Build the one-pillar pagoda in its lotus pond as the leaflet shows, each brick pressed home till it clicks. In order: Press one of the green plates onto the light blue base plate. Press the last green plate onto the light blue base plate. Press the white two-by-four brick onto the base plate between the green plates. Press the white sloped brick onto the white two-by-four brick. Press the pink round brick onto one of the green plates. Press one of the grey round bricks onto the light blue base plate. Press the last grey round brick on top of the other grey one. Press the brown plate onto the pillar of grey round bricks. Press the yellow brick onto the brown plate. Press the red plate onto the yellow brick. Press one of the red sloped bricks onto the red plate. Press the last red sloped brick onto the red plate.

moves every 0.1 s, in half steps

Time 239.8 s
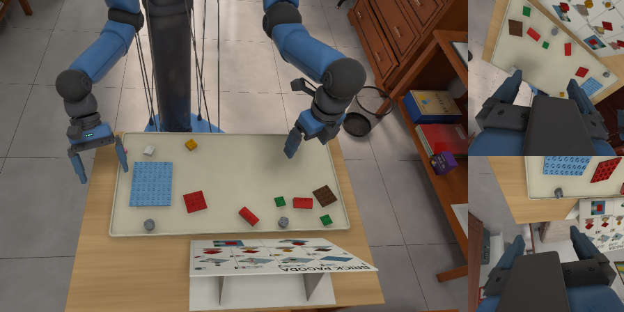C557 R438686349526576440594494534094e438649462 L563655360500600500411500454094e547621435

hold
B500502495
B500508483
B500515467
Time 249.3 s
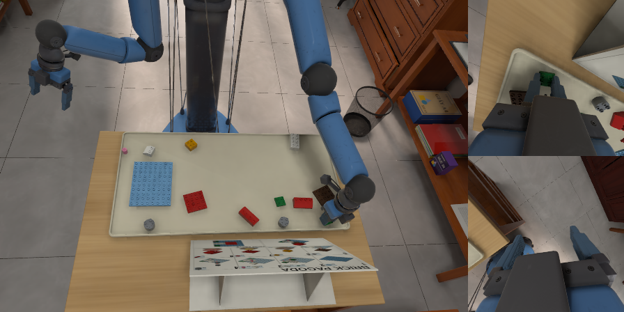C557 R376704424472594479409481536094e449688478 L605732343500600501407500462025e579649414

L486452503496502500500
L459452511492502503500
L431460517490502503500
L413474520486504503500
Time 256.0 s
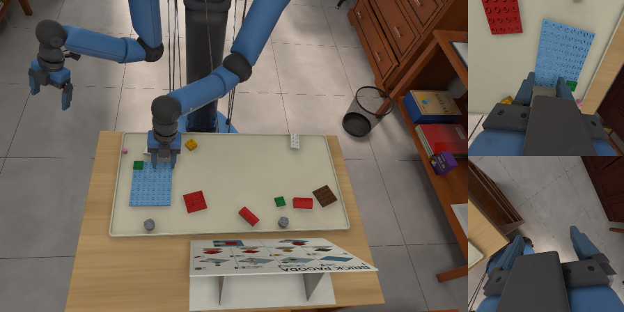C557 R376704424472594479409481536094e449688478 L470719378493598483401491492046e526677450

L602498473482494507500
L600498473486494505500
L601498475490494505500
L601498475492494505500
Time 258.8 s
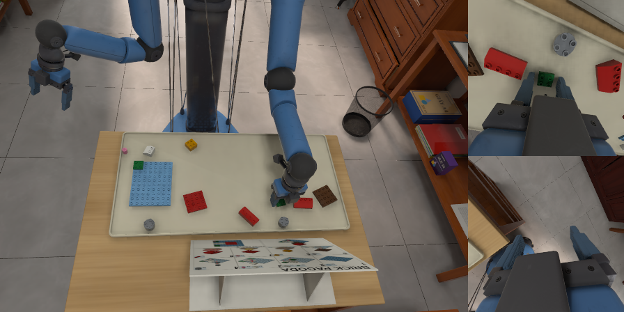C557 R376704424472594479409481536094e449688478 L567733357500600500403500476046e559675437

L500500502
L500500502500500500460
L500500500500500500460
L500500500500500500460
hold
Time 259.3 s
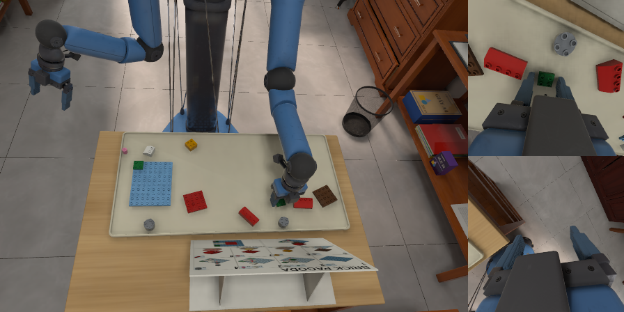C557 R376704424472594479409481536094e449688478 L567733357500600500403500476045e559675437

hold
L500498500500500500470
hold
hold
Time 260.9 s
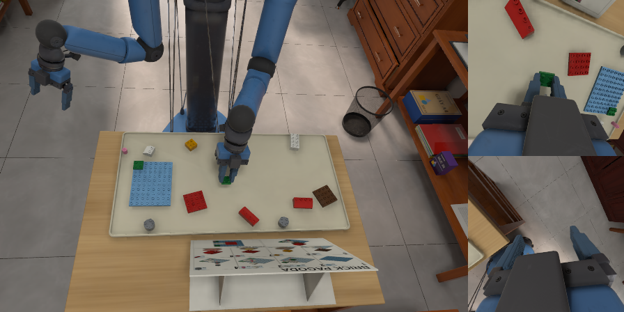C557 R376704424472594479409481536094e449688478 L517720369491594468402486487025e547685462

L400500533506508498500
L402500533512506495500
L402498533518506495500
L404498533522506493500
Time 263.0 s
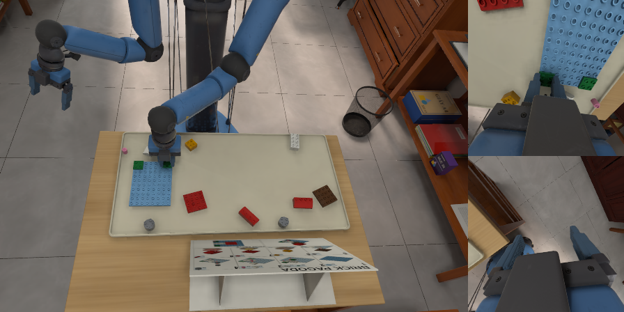C557 R376704424472594479409481536094e449688478 L471729386500600500400500494025e522674447

hold
L500504500
L500508498
L500508498
L500506500
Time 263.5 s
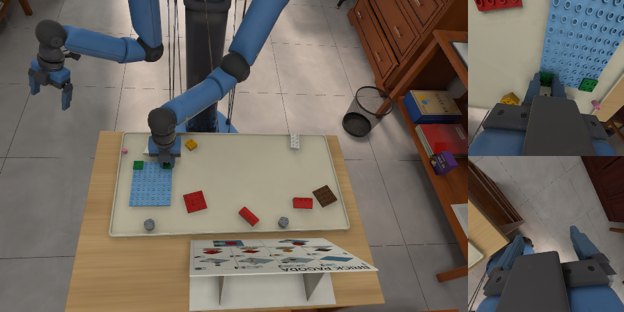C557 R376704424472594479409481536094e449688478 L471730385500600500400500494025e522674447

L500508502
L500510502
L502514502502500500500
L502518502
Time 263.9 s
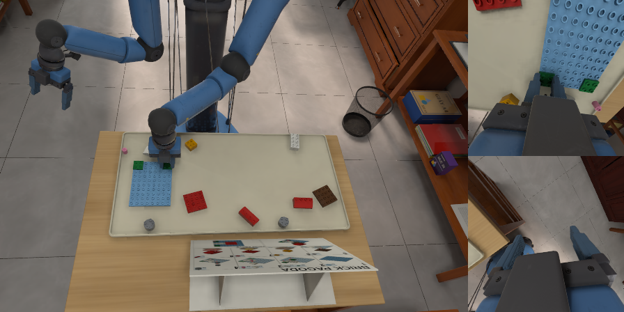C557 R376704424472594479409481536094e449688478 L471731385500600500400500494025e522674447

hold
L502514502
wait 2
L502506502
L500500500500500500511
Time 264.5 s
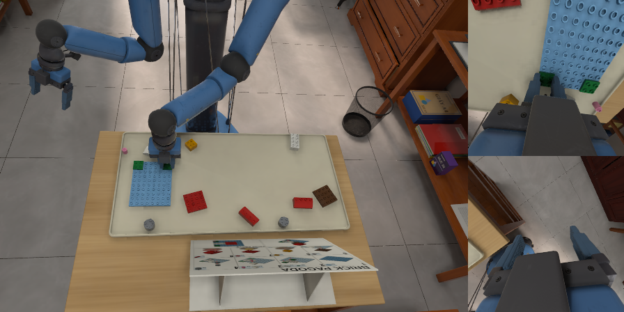C557 R376704424472594479409481536094e449688478 L471731385500600500400500494025e522674447

hold
hold
hold
hold
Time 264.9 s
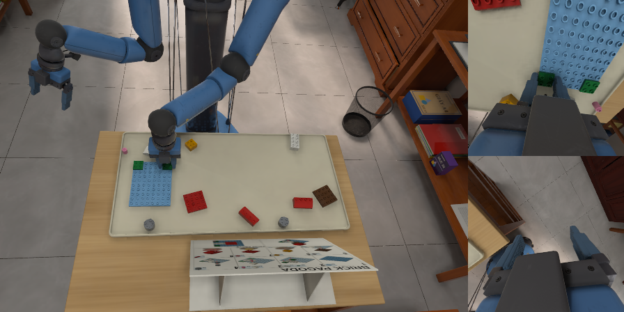C557 R376704424472594479409481536094e449688478 L471731385500600500400500494036e522674447

hold
L502494500
L504472502500498500500
L512452505498496498500
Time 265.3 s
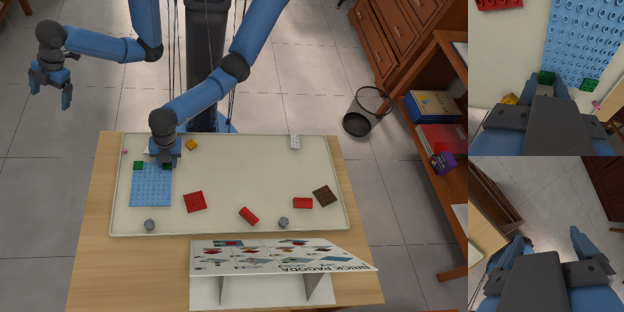C557 R376704424472594479409481536094e449688478 L472729385500600500400500494036e523674447

L543450511490488497500
L575458517484480495537
L594474522481472493500
L600488523479470493500
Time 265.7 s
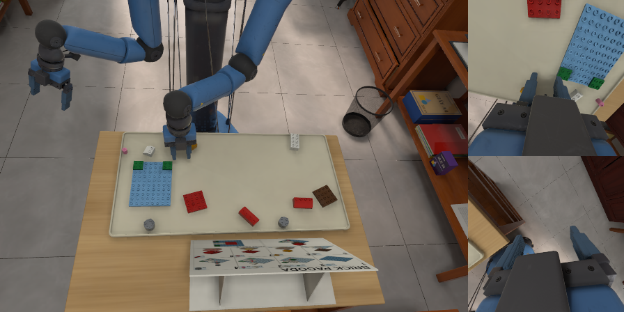C557 R376704424472594479409481536094e449688478 L486720389504599490402502479036e531681456

L600496525480468495500
L600496525482464495500
L602496525482462495500
L602498525482462497500
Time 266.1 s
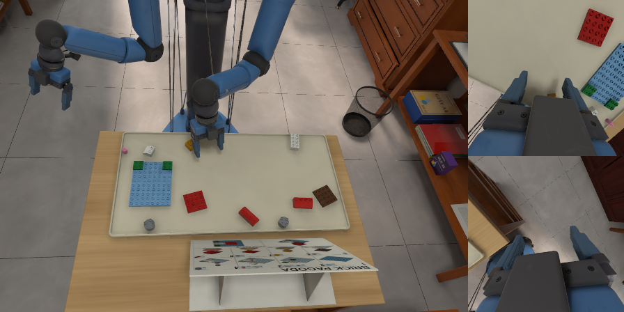C557 R376704424472594479409481536094e449688478 L508718394511597477411499454073e544687471

L600498527484462499500
L600496527488460499500
L600496527490460499500
L598498529492460501500
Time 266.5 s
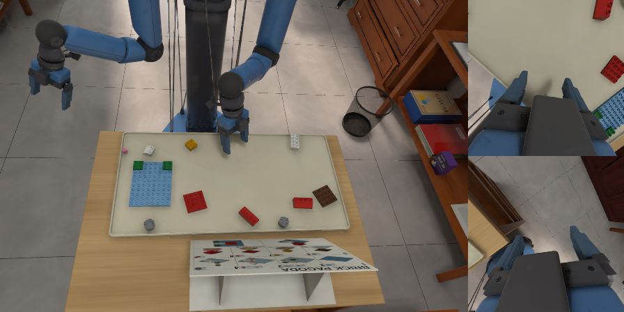C557 R376704424472594479409481536094e449688478 L531718400519594472429493430073e554688484

L598498529496460500500
L600496529498460500500
L600496531500462500500
L598498531504464500500
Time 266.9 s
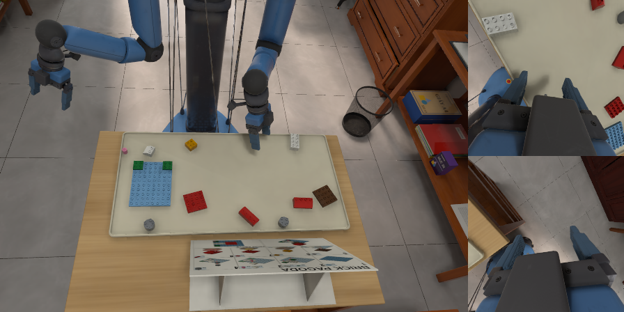C557 R376704424472594479409481536094e449688478 L553717407526594477453491412073e556688494

L598498531506464498500
L599498533508466495500
L599504533508468495500
L594510532508472497500
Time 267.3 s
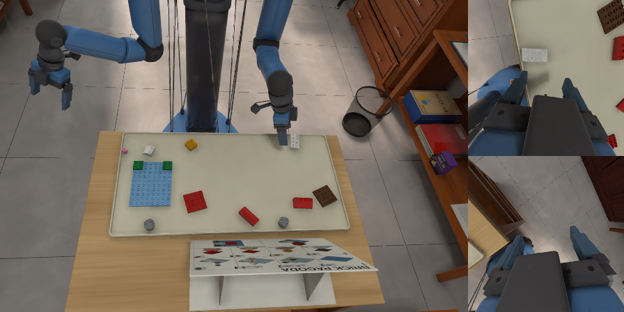C557 R376704424472594479409481536094e449688478 L575717415532594489478496402073e553687497

L572524523508478497500
L545534513506486496500
L522532504
L506524502
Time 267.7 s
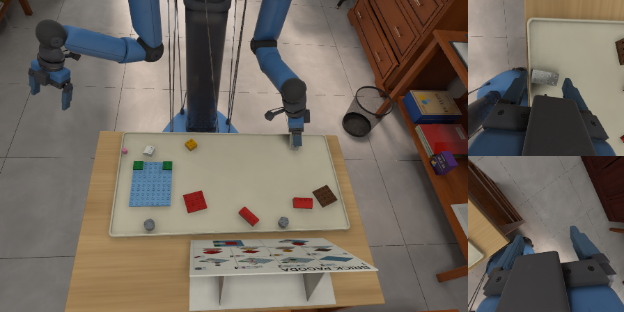C557 R376704424472594479409481536094e449688478 L586723418534594496490500401073e551687497

L500512500500500500500
hold
hold
L500514500
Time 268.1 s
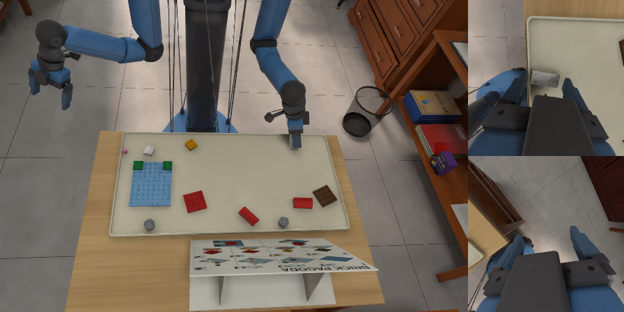C557 R376704424472594479409481536094e449688478 L586725418534594496490500401073e551687497

L500526498
L500526500
L500522498
L499512490
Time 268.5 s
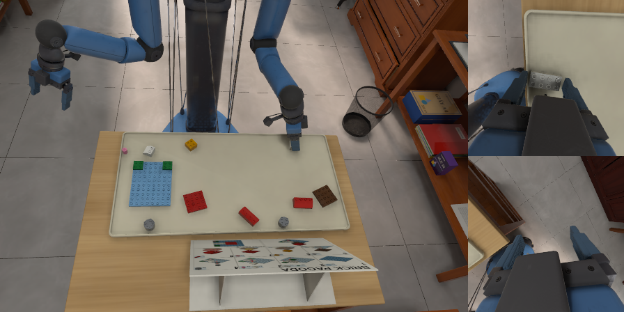C557 R376704424472594479409481536094e449688478 L586730418534594497490500401073e551687498

L499502482
L498498478
L498500478
L497504486
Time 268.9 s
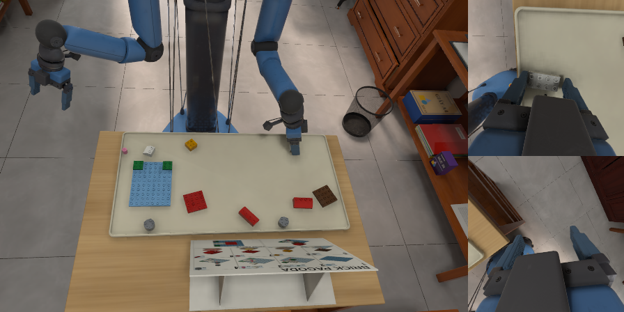C557 R376704424472594479409481536094e449688478 L586731414534594497490500401073e552688493

L500506496500500500460
L500504500500500500460
L500502500500500500460
L500500500500500500460
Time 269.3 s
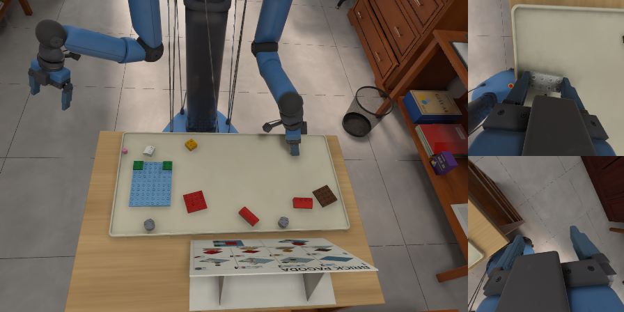C557 R376704424472594479409481536094e449688478 L586732413534594497490500401063e552688493

L500500500500500500490
L500500500500500500490
L500496500500500500490
L496472498500502502500
L484450495498508504500
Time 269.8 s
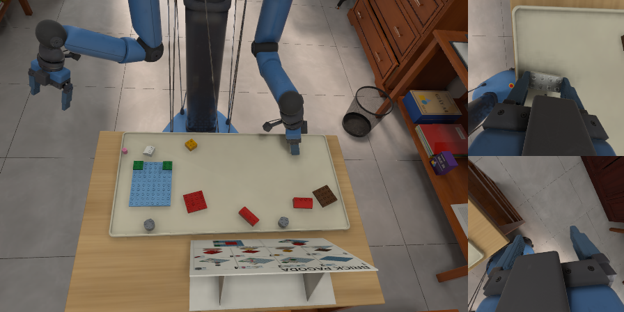C557 R376704424472594479409481536094e449688478 L586729413534594497489500401062e552688492

L451450485499526508500
L418462476499546510500
L402478471497556512500
L398492471495560512500
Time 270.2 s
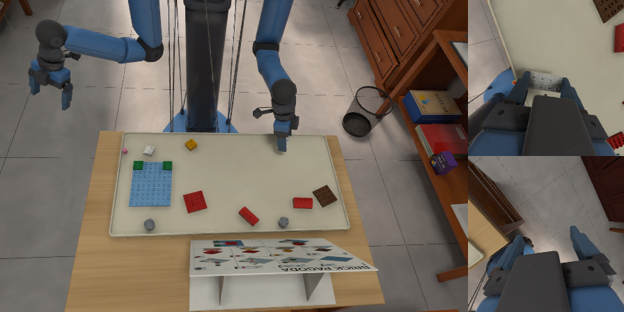C557 R376704424472594479409481536094e449688478 L570720408524596486460497409062e554688493

L402498471495562510500
L406500472495564508500
L410498474494564506500
L412498476494564502500
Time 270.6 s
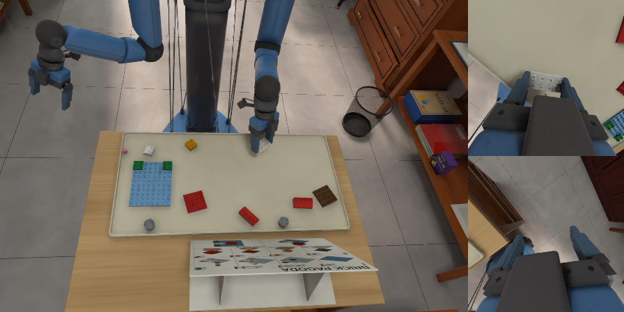C557 R376704424472594479409481536094e449688478 L549720402509596474422490438062e555688493

L414500476492564501500
L416500476492562501500
L418498478494562498500
L418498480494564496500
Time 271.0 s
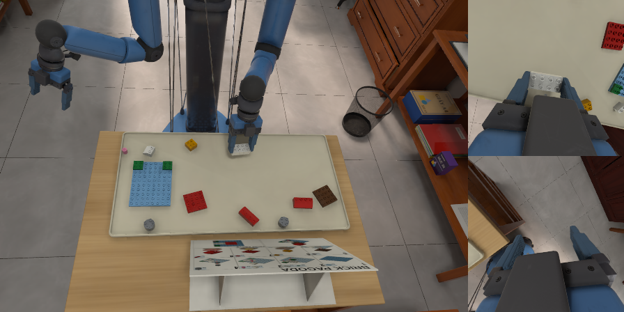C557 R376704424472594479409481536094e449688478 L530720397496595468402489482062e555688489

L418500480494564494500
L418500480494562494500
L418498480496562494500
L418498480496562494500
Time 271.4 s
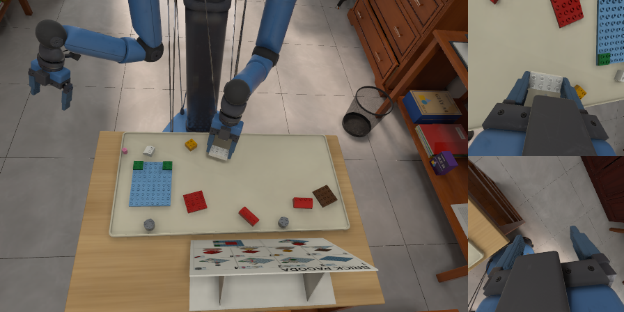C557 R376704424472594479409481536094e449688478 L512720392484594469405494531062e552688480

L419498482496562494500
L417498482496562494500
L415498482498562494500
L413498482498562496500
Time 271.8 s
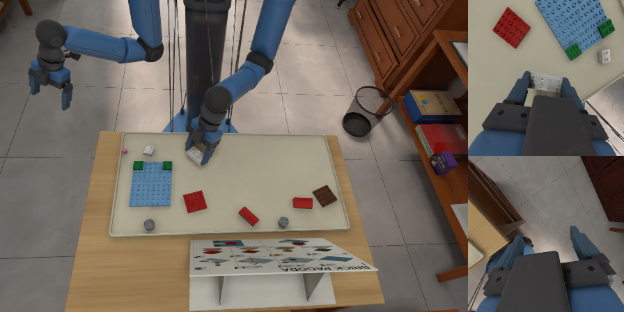C557 R376704424472594479409481536094e449688478 L493719388475594476430500572062e545686469

L408496480498562498500
L406498480500560498500
L413500482500554500500
L421502483500546502500
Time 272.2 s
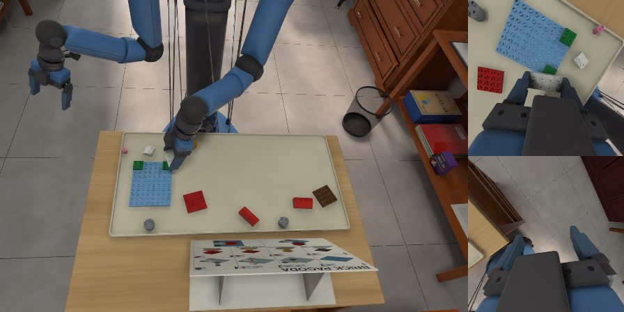C557 R376704424472594479409481536094e449688478 L475719384469594487465501593062e534681455

L435506486500536502500
L449512489500528502500
L463518492500520502500
L476522496500512500500
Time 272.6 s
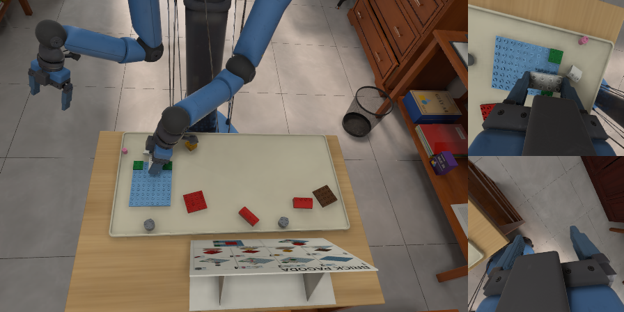C557 R376704424472594479409481536094e449688478 L460722381466594497492500600062e527676447

L488528497500506500500
L496528498
L502516500
hold
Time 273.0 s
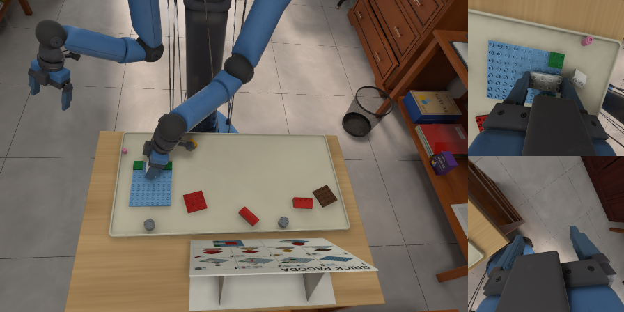C557 R376704424472594479409481536094e449688478 L458728381466594498495500600062e526675446

hold
hold
hold
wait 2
L500504502
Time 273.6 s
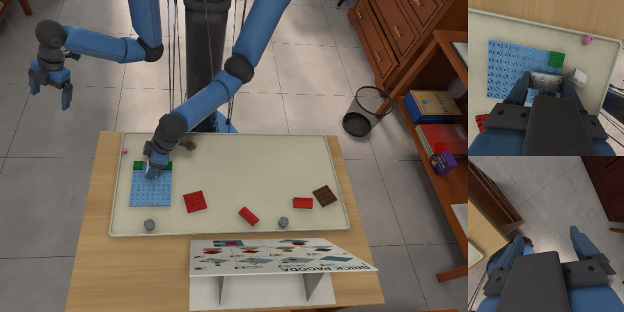C557 R376704424472594479409481536094e449688478 L459728381466594498494500600062e526675446

L500506502
L500506500
L500508500
L500510500
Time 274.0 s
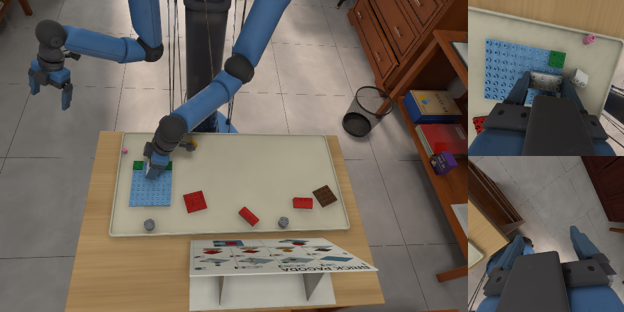C557 R376704424472594479409481536094e449688478 L459729381466594498495500600062e526675446

L502512500502500500500
L502522502502500498500
L504530504502500494500
L504532504
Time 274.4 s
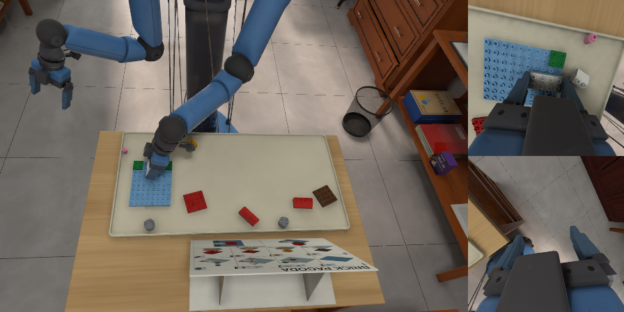C557 R376704425472593479409481536094e449688478 L459730381466594498495500600063e525675446

hold
hold
L502514502502500498500
L500502500502500502511
L500500500
